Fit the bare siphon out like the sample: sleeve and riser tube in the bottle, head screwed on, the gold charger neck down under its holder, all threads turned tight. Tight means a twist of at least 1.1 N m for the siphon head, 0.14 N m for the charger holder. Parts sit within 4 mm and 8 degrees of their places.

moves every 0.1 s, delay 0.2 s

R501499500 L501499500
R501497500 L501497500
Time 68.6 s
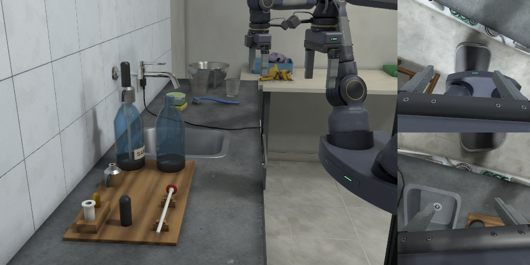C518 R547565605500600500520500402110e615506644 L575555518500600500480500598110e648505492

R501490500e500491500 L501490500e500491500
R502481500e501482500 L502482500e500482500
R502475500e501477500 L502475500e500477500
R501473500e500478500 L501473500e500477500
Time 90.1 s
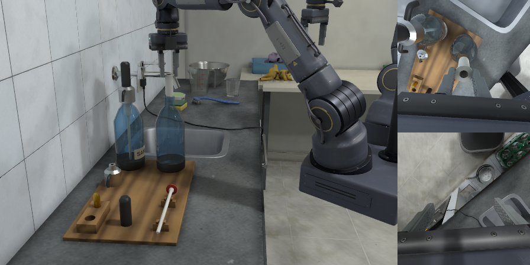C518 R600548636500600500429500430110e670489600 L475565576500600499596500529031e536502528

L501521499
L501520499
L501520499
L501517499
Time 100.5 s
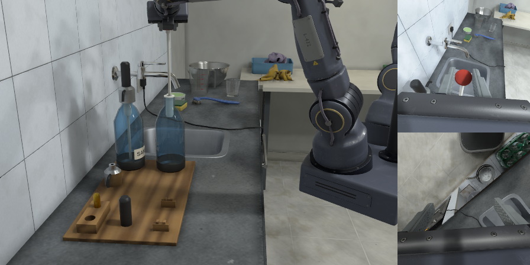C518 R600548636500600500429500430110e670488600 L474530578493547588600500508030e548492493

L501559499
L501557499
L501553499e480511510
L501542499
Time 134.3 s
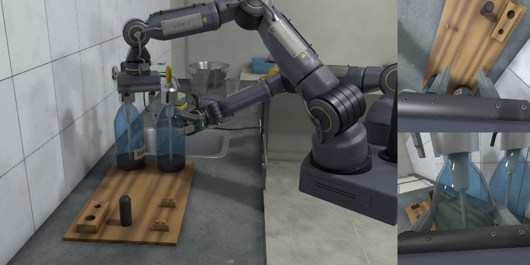C518 R470605572431503428428501569095e583572618 L457586519501600501405501470050e530512538

L493539454499484501500
L494539454500484501500
L496536458500485501500e475526485
L496531465500488500500
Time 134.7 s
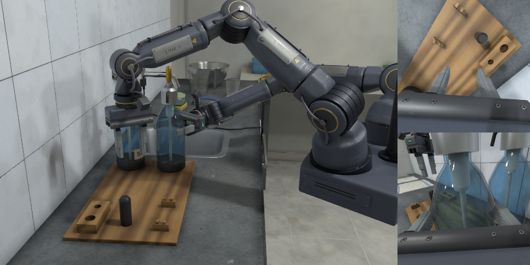C518 R470605572431503428428501569095e583571618 L454603499501600500415500447050e519521531

L498520478500492500500
L500509489
L501501498
hold
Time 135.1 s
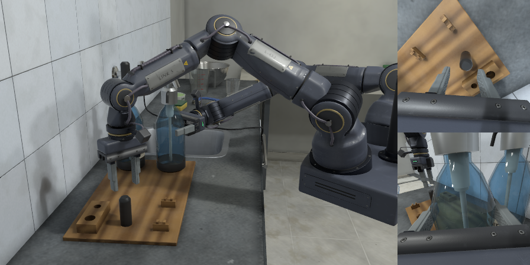C518 R470605572431503428428501569095e583571619 L452615487501600501424501435050e513528527

hold
L500508501499500501500
L499518502
L499527502
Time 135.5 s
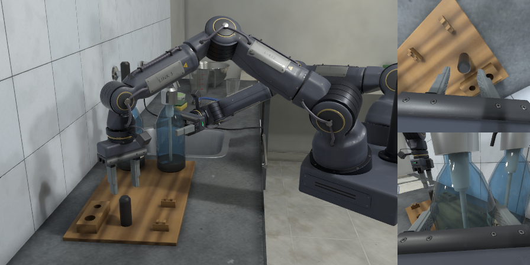C518 R470605572431503428428501569095e583571618 L452615486500600500424501435050e513528527

L500530500
L501531500
L502529500
L501526501
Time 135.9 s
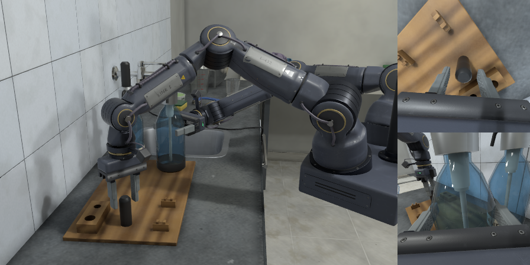C518 R470605572431503428428501569095e583571618 L451629487500600500424500435050e509535527

L501519500
L501510500
hold
hold
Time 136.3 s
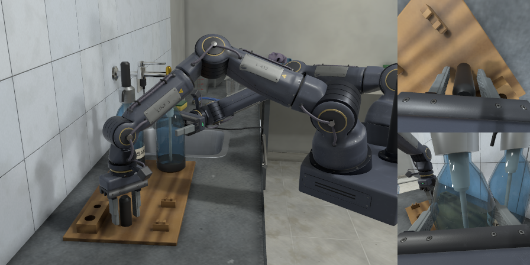C518 R470605572431503428428501569095e583571618 L451637487500600500424500435050e507540526

L501499500500500500472
hold
hold
hold
hold
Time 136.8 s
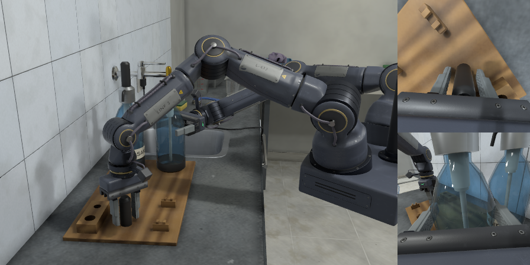C518 R470605572431503428428501569095e583571618 L451637487500600500424500435031e507540526

hold
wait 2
L501486501500499500490e504495505
L502471504
L504457513500498500500
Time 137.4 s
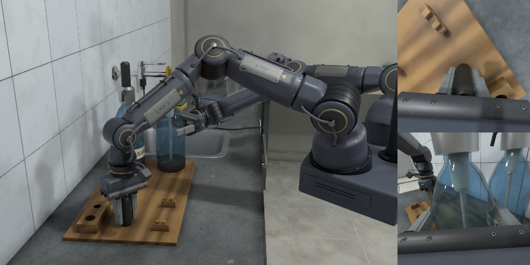C518 R470605572431503428428501569095e583571618 L451637487500600500424500435029e507540526

L507450522500497500500
L510446531500497500500
L511446535500497500500e527471522
L510448537500497499500
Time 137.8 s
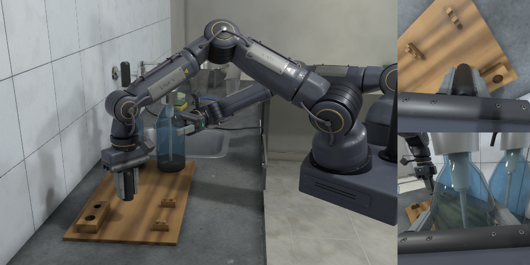C518 R470605572431503428428501569095e583572618 L453616495499600500427500432029e516526533

L510449539500497499500
L511449539
L512448541500498500500
L511451541500497500500
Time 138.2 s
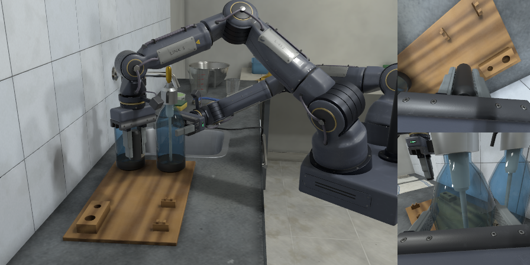C518 R470605572431503428428501569095e583572618 L457597509500600500430500429029e524518539

L511451543500497500500e523489514
L511453543500498499500
L512455545500498500500
L512456546500497500500
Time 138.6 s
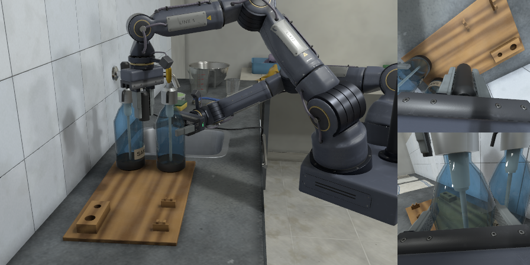C518 R470605572431502428428501569095e583572618 L462574529500600500432500426029e538510545

L513457549501497500500
L513460551501497499500
L514466552500497499500
L515474554500497500500
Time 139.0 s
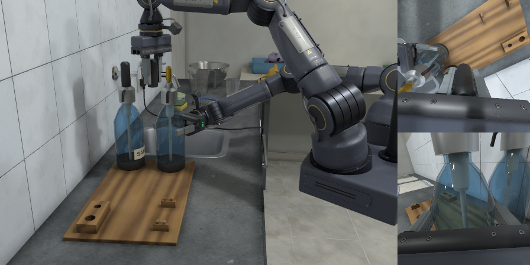C518 R470605572431502428428501569095e583572618 L466559547500600500435500424029e544507548

L517481556501497500500
L516492548501497500500e503511515
L512502534500497500500
L507505519
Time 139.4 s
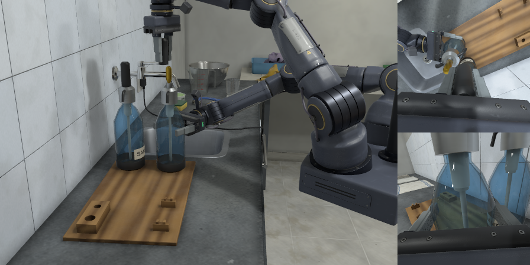C518 R470605572431502428428501569095e583572618 L472549569500600500439500421029e546509552

L503502507
hold
L501499499
L501500499500499500500
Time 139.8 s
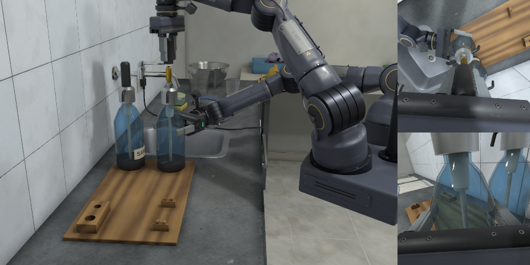C518 R470605572431502428428501569095e583572618 L474550576500600500440500420029e547512555

L501507499501497500500
L501515498501495501500
L502522499
L502526499
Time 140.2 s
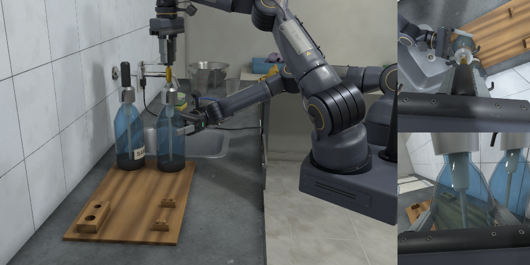C518 R470605572431502428428501569095e583572618 L474552576500600501443501418029e547512556

L502526500
L501523500
L501519500
L501514500500504500500
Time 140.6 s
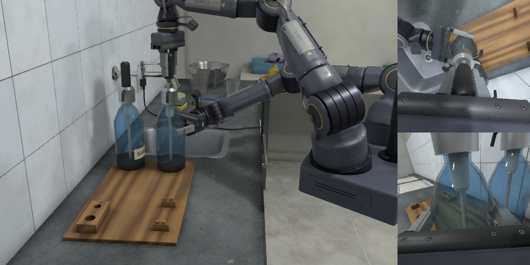C518 R470605572431502428428501569095e583572618 L474564576500600501444500417029e551513559

L502507500500524500500
L501502499500547500500e498496495
L501500499500560500500
L501500499500563500500
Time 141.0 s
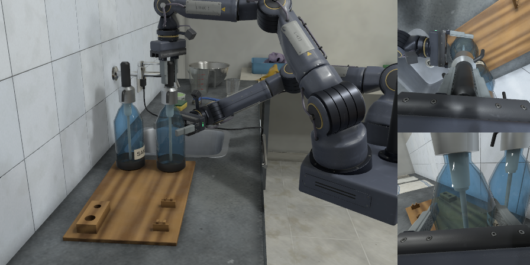C518 R470605572431502428428500569095e583572618 L475568576500600500427500431029e551513560

L501500499500563500500
L501500499500563500500
L501500499500562500500e494495489
L501500499500561500500
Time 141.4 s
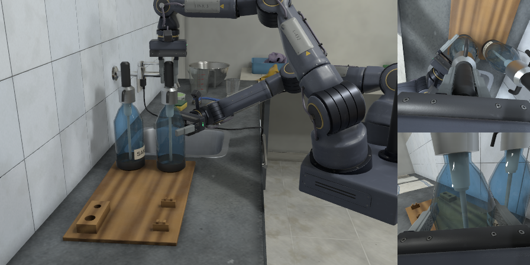C518 R470605572431502428428500569095e583572618 L475568576500600500403500526029e550508554

L501500499500561500500
L500500499500563499500
L501500499500563500500e493496490
L501500499500562500500
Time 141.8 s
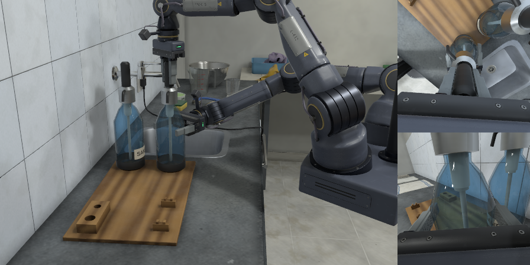C518 R470605572431502428428501569095e583572618 L475568576500600500449500586029e548506550

L501500499500561500500
L500500499500563499500
L501500499500562500500e493498491
L501500499500562500500
